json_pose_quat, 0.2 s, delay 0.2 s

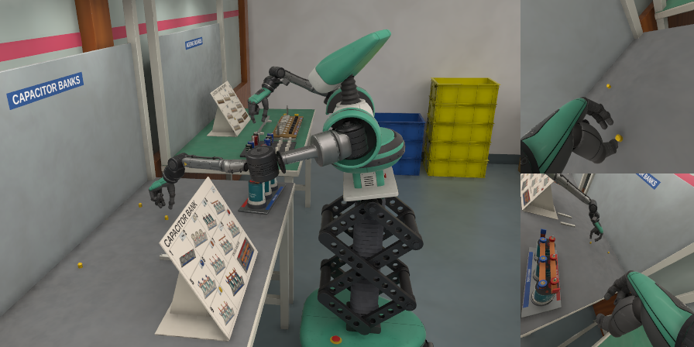R 449 -278 281, 1 1 -100, 76 64 2, 17, tips 15 25 124, 15 69 126, 6 44 74, -10 40 66, -21 39 59. L 732 166 59, -1 -2 -100, -93 36 0, 25, tips 15 -26 124, 24 -67 125, 6 -67 125, -10 -40 66, -21 -39 60. Base. Camera 85 1673 784, 17 -92 -36, -98 -17 -3
{"right": {"position": [0.449, -0.278, 0.281], "rotation": [0.004, 0.421, 0.907, 0.009], "gripper": 0.017, "thumb": [0.015, 0.025, 0.124], "index": [0.015, 0.069, 0.126], "middle": [0.006, 0.044, 0.074], "ring": [-0.010, 0.040, 0.066], "little": [-0.021, 0.039, 0.059]}, "left": {"position": [0.732, 0.166, 0.059], "rotation": [0.011, 0.568, -0.823, 0.005], "gripper": 0.025, "thumb": [0.015, -0.026, 0.124], "index": [0.024, -0.067, 0.125], "middle": [0.006, -0.067, 0.125], "ring": [-0.010, -0.040, 0.066], "little": [-0.021, -0.039, 0.060]}, "base": [0.000, 0.000, 0.000]}

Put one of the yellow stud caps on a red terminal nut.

{"right": {"position": [0.448, -0.278, 0.281], "thumb": [0.015, 0.024, 0.124], "index": [0.015, 0.068, 0.126], "little": [-0.022, 0.040, 0.059]}, "left": {"position": [0.734, 0.167, 0.057], "rotation": [0.007, 0.572, -0.820, 0.006], "thumb": [0.016, -0.027, 0.125], "index": [0.024, -0.066, 0.125], "little": [-0.021, -0.039, 0.059]}}
